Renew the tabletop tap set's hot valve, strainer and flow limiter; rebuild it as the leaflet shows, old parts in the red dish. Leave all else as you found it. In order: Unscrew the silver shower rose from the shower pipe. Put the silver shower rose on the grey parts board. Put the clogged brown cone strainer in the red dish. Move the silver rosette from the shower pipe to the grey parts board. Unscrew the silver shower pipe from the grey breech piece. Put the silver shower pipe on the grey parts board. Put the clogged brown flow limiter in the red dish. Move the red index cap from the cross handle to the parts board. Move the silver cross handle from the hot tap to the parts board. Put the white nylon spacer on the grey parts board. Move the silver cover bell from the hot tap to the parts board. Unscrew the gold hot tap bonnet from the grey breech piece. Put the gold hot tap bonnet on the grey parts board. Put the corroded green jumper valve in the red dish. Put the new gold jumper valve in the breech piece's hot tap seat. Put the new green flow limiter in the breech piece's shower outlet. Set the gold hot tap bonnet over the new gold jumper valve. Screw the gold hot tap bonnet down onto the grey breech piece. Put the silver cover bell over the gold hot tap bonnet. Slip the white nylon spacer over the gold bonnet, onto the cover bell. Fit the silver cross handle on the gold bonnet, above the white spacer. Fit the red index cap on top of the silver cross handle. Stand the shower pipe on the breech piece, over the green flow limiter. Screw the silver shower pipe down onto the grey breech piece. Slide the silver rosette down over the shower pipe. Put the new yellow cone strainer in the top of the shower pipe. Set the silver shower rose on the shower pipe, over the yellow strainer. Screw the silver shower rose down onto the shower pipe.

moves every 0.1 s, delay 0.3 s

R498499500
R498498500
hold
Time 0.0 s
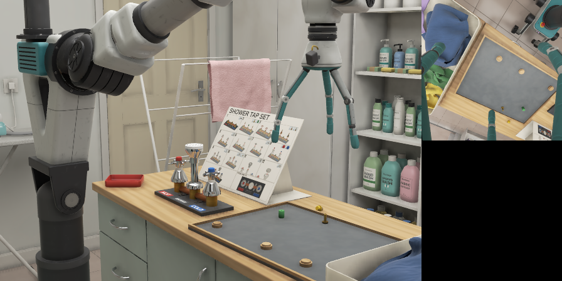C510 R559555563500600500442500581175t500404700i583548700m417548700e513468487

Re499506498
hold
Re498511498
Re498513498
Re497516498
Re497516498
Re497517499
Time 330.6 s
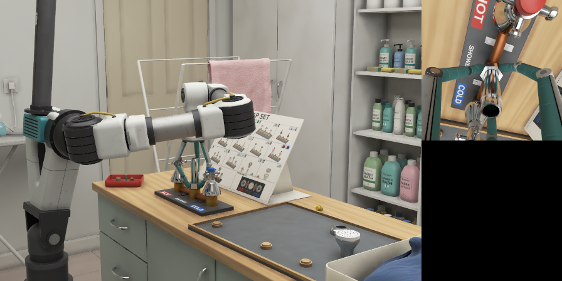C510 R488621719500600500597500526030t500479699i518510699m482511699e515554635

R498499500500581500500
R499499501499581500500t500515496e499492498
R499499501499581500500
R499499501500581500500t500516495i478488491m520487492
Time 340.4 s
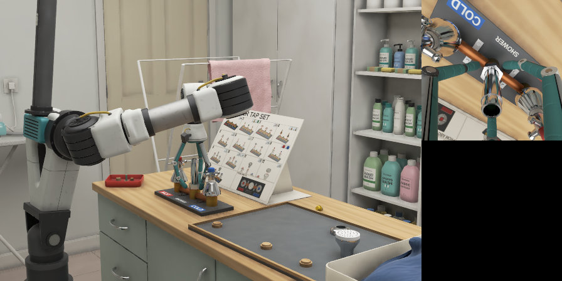C510 R488621719500600500435500576048t500469700i526514700m474516700e512540634

R498453500e493479496
R498441500
R498437500
R498445501
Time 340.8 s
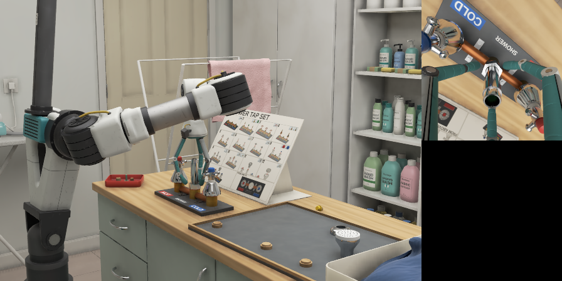C510 R488616719500600500435500576048t500470700i526515700m474516700e512538634

R499458500t500498500i502501500m498501500
R503474496499498500500t500493500i507504500m493503500
R510487491499495500500t500489500i510506500m490505500
R522494480500490500500
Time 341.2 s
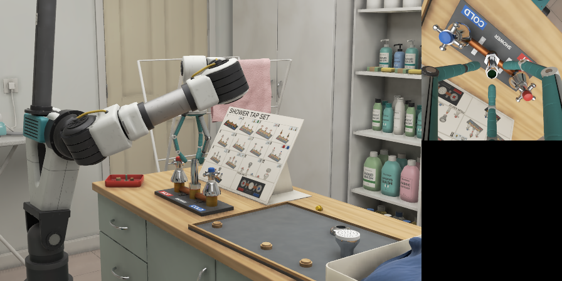C510 R488598719500600501435500576048t500469700i526515700m474516700e509530633

R534497470500484500500
R547499459500479500500
R555499453500475500500
R560499449500473500500e501519448
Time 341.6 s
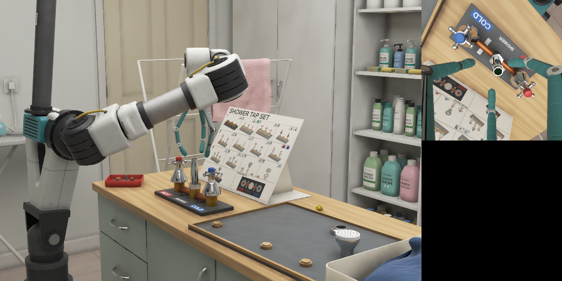C510 R492594716500600500430500572069t500459700i535520700m464520700e508529630

R562499447500472500500
R562499446499471499500
R563500446500471499500
R563504446499471499500
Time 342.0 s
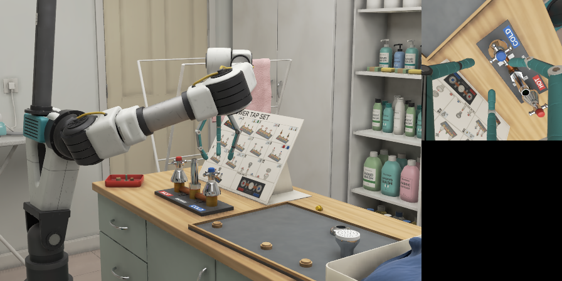C510 R509594701499600501414499551070t500458700i536521700m464521700e510535615

R563510446500471499500
R562517446499471499500e494517469
R563522446500471499500
R563525446499471499500
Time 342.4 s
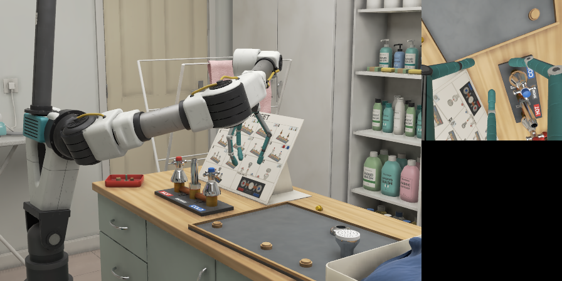C510 R529594684499600501402499522070t500458700i536521700m464521700e509541601

R563526446500471499500
R563527446500471499500
R563527446500471498500
R562527446500471498500
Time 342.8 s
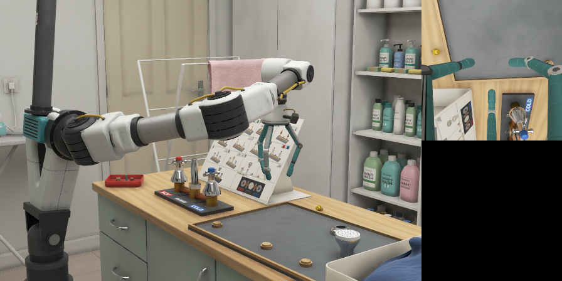C510 R549601667499600500400499491070t500458700i536521700m464521700e507546592

R562527446500472498500e504508502
R558527449500473499500e504508508
R551526455499476499500
R539523465499481498500
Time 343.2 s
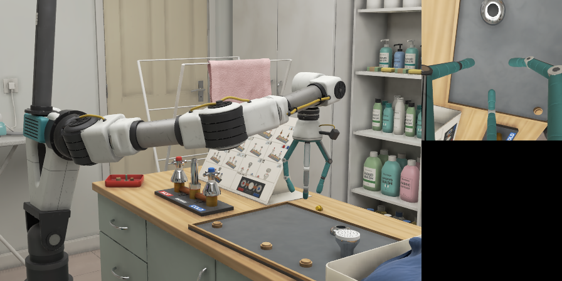C510 R569610650499600501408499461070t500458700i536521700m464521700e506551588

R527519476499487498500
R515512486500492498500
hold
hold
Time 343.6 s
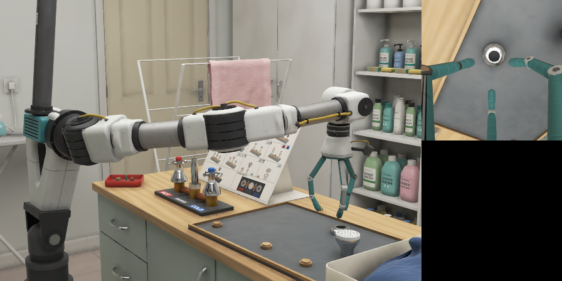C510 R584618637498600500419499441070t500458700i536521700m464521700e508553591

hold
hold
hold
R498505501
R498512501
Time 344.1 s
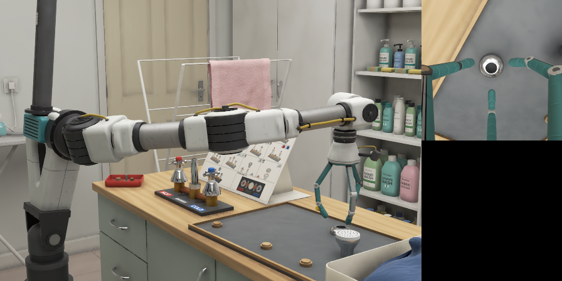C510 R588621634500600500423500436070t500458700i536521700m464521700e508555592

R498521501
R498526501t500503500i497499500m503498500
R498522501t500506500i496498500m505497500
R498516501i496497500
Rt500506500i496497500m505497500
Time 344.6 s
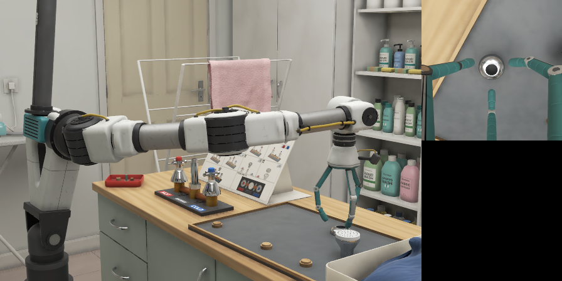C510 R588625634500600500423500436070t500458700i536521700m464521700e508556592

Rt500506500i496497500m505497500
Rt500506500i495498500m505497500
Rt500502500i495498500m501499500
Rt500504499i496498499m505497499
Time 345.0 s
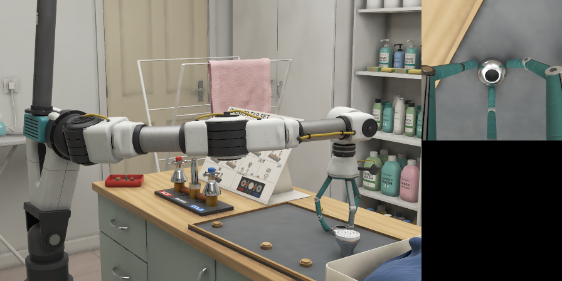C510 R588631634500600500423500436059t500465700i532518700m469518700e509558591

Rt500509498i490494498m512493497
Rt500514496i484491496m518490495
Ri484490495m518490495
hold
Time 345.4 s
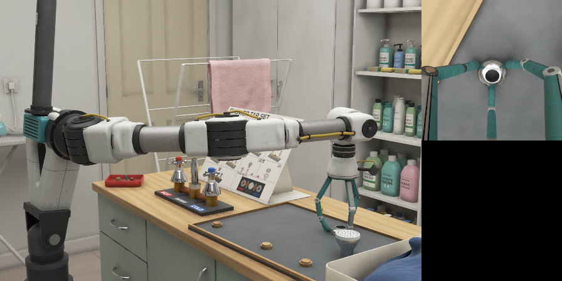C510 R588631634500600500423500436053t500468700i529517700m471517700e509558591

R498496500
R498491500m516490496
R498483500m517490495
R497474501
R493468504500499500500
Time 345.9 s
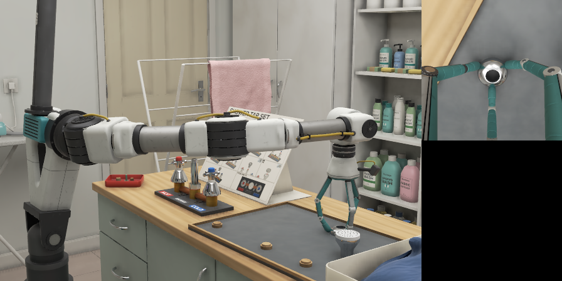C510 R588631634500600500423500436051t500470699i528516699m472517699e509558591

R487465510500497500500
R475464520500494500500
R462464530499491500500
R450464540499487500500
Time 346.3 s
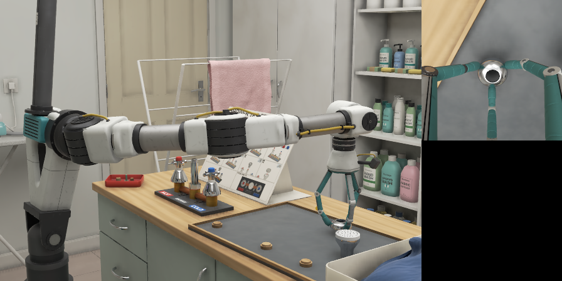C510 R588627634500600500423500436050t500470699i528516699m472517699e508556591

R441464548500485500500
R436464552500484501500
R434464553500483501500e498486503
R433464554500483501500e501483510
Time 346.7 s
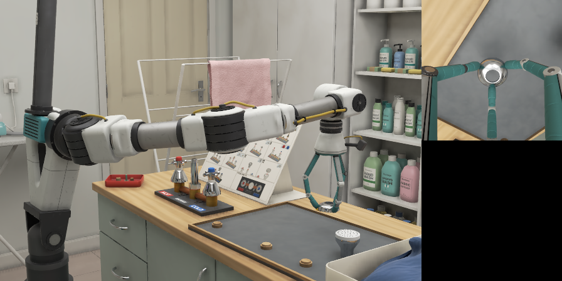C510 R579615642500600500429500430050t500470699i528516699m472517699e507553589

R433464554500483501500
R433467554500483501500
R433472554500483501500
R433481554500483501500
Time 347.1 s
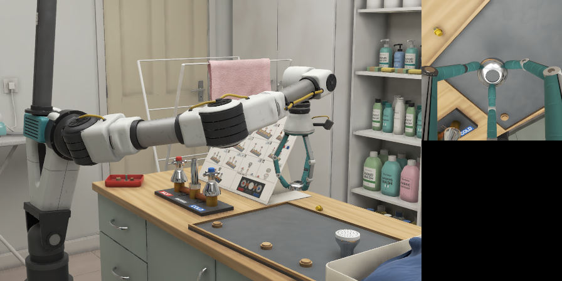C510 R560604659501600500443500418050t500470699i528516699m472517699e506549589

R433489553500483501500e507489529
R433495553500483501500e507490531
R433498554500483501500e507490535
R433499554500483500500e506488539
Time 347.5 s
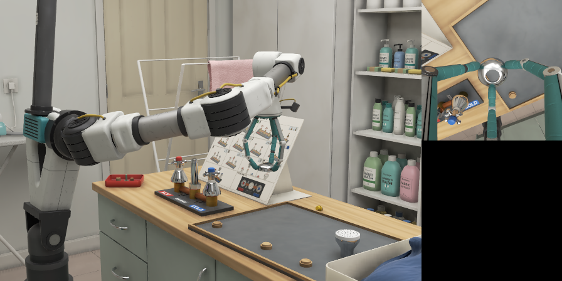C510 R539595676500600500459500409050t500470699i528516699m472517699e508544596

R434499554500483501500
R434498554501483501500
R434498553501483501500
R438499549501485500500
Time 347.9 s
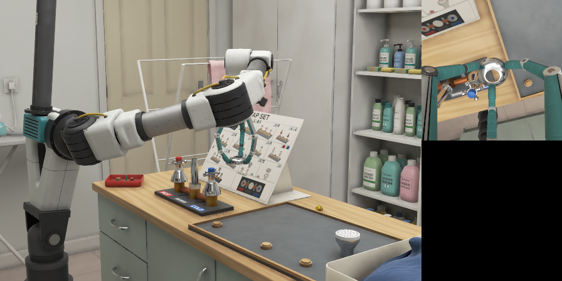C510 R519594693500600499476499403050t500470699i528516699m472517699e510540607

R444499544500486500500
R456499534500489500500e497493538
R469499524500492501500
R482499513
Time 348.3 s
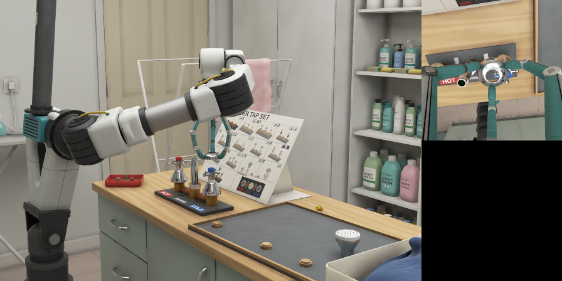C510 R499594710500600500494500400050t500470699i528516699m472516699e511536624

hold
Ri483491495m516489495
R498499501501500500500
hold
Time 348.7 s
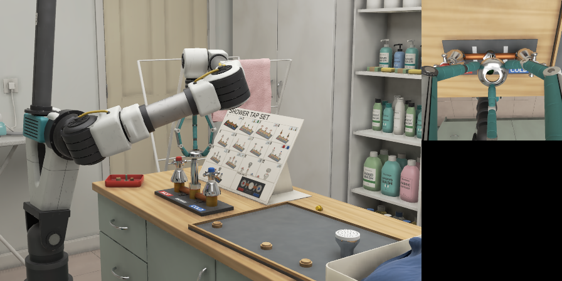C510 R489594719500600499504499400050t500470699i528516699m472516699e510534635

hold
R499506500i485490496m517491495
R499512500
R499517500
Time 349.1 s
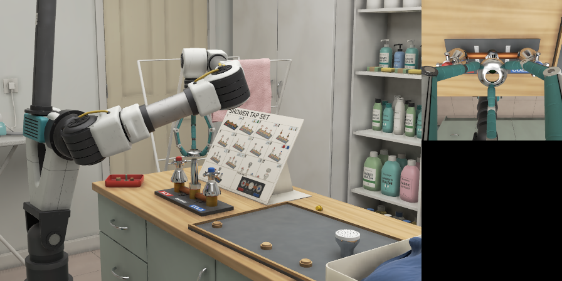C510 R488594719500600500505500400050t500470699i527517699m471516699e510534635

R499518500
R498518500
R498518500
R498520500
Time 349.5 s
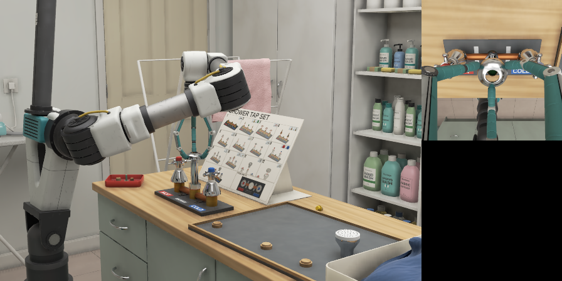C510 R488597719500600500505500400050t500470699i528517699m472516699e511536634

R498524500
R499529500
R499533500
R498534500e504515499
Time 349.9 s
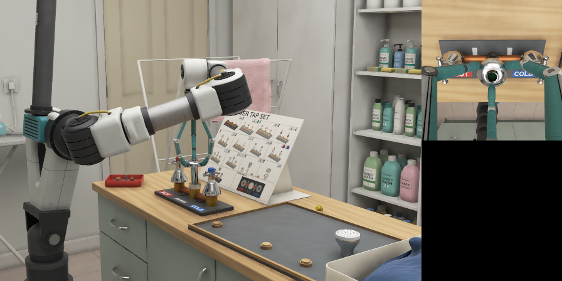C510 R488603719500600500505500400050t500470699i528517699m472516699e512538634

R498532500e503512499
R498525501t500511498i485490496m518491495e502509500
R498517500e502508498
hold
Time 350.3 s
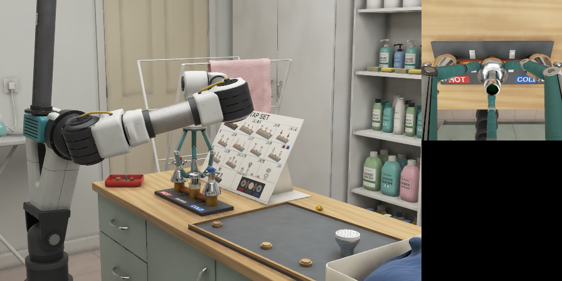C510 R488612719500600500504500400050t500470699i528517699m472516699e513543634

hold
hold
hold
Rt500509498i488493497m513493497
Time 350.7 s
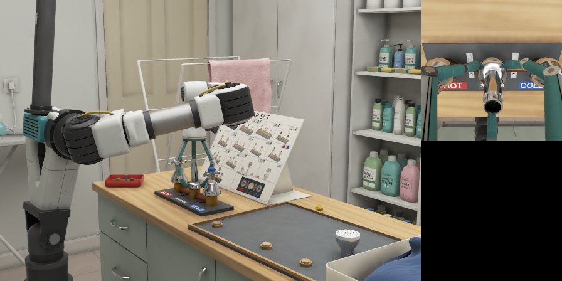C510 R488620719500600500505500400050t500470699i528516699m472516699e514545635

Rt500503499i496498499m504498499
Rt500499500i501500500m499500500
Rt500499500i501501500m499501500
Rt500498500i501501500m499501500
Rt500498500i502501500m498501500
Rt500494500i504503500m495503500
Rt500492500i506503500m494503500
Ri504502500
Ri502501500
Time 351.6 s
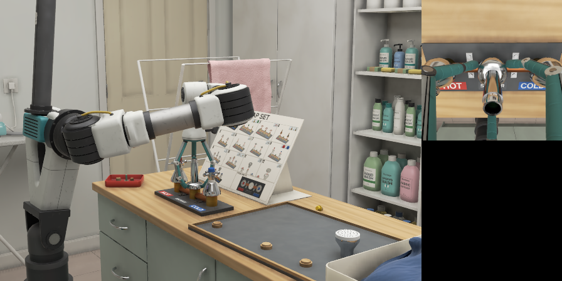C510 R488621719500600500505500400057t500466699i531518699m470518699e514545635

hold
R499493500
R499486500
R499472501
R498461500
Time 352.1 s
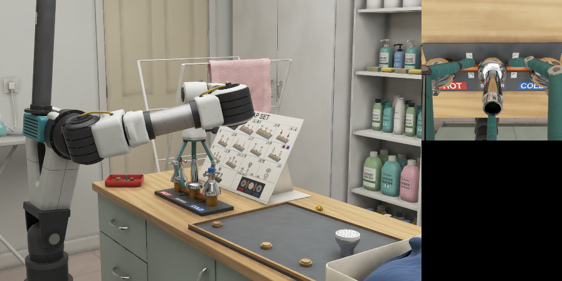C510 R488621719500600500505500400069t500459699i536520699m465521699e514545635

R498452501
R498448500
R499446501
R499447500t500503500i498499500m502499500
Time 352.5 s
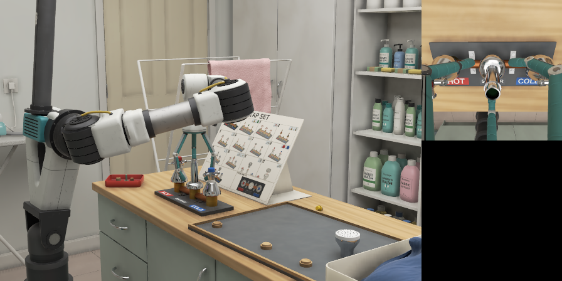C510 R488614719500600500504500400069t500459699i536520699m465521699e513543634

R505454499500501499500t500508500i493496500m507496500
R512465496499503499500t500512500i490495500m510494500e495484492
R527478492499507500500t500512500i490495500m510494500e498492486
R542488488500512500500t500501500i499500500m501499500
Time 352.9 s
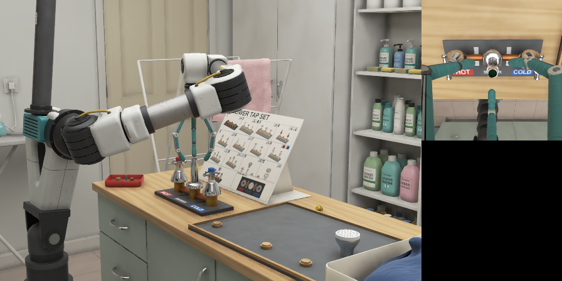C510 R488596719500600500504500400067t500460699i535520699m465520699e511536634

R558495484500516500500t500512497i484491496m516491496
R569498481500519500500t500502500i499499500m502499500
R575499480500520500500t500503501i498498501m502499501
R577499479500521499500t500511497i487492496m514492496
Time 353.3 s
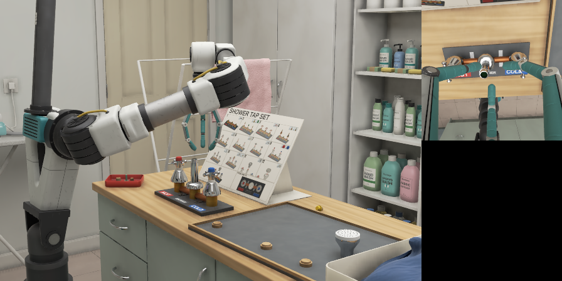C510 R497589717500600500496500400046t500471699i526515699m474515699e510533632

R577499479499521499500t500529489i464480484m536479484
R577499479499521499500t500497501i503502501m496502501
R577499479500522499500
R578500479500522499500
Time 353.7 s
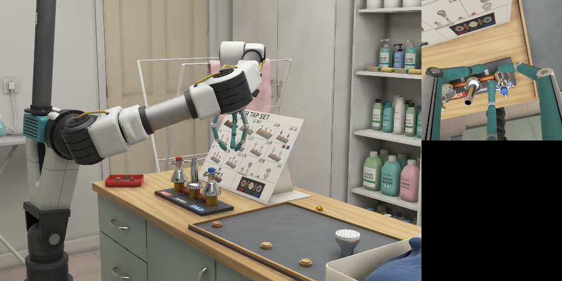C510 R520589711499600500475500403014t500485697i511506696m490506696e511535625

R578505478500522499500e501504507
R577511479500521499500
R578523479500521498500
R577533479499521498500
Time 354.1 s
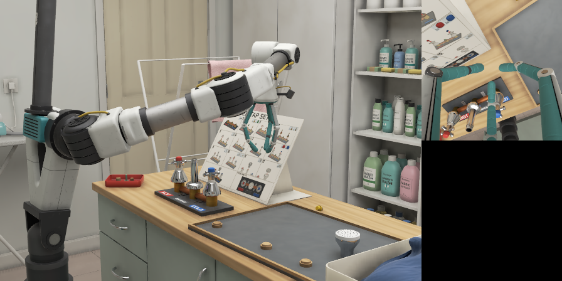C510 R545589704499600500453500412033t500477699i520511699m480511699e512537624

R572541480499520498500
R564545482499517498500
R548547486500513498500
R533547490500509498500
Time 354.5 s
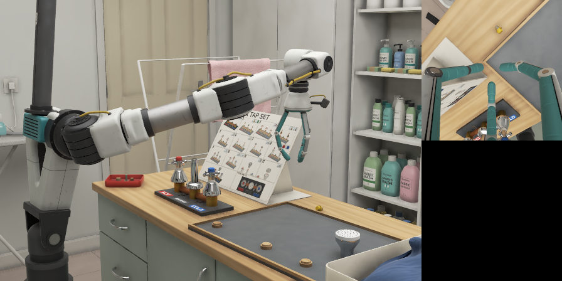C510 R569597697498600500434499425034t500477699i520511699m479511699e512540629

R518547495500506498500
R508545498
R501537500
R498528500
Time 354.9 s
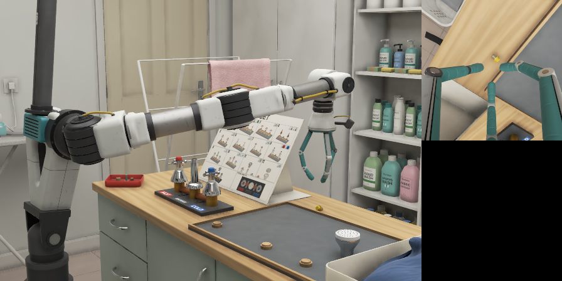C510 R585612692499600500424499435034t500477699i520511699m479511699e514548638

R498516500
hold
hold
hold
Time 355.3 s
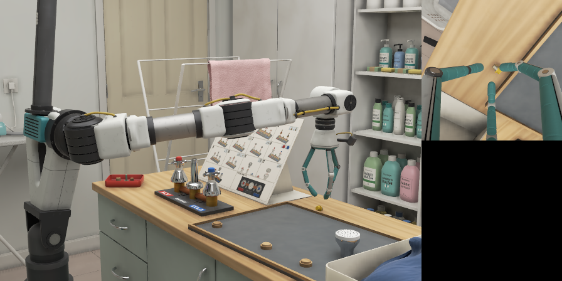C510 R587623692500600500423500436034t500477699i520511699m479511699e515554638

R497499500
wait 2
R498501499500504500500
R498504499500508500500
R498508499500510500500
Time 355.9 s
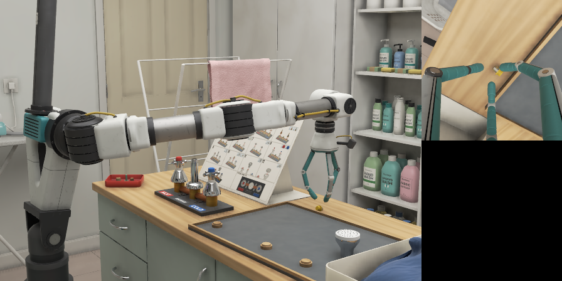C510 R587625692500600500423500436034t500477699i520511699m479511699e515555637

R498510499500510500500
R498514499
R498517499t500502500i499499500m502499500
R498516500t500505499i494497499m506497499
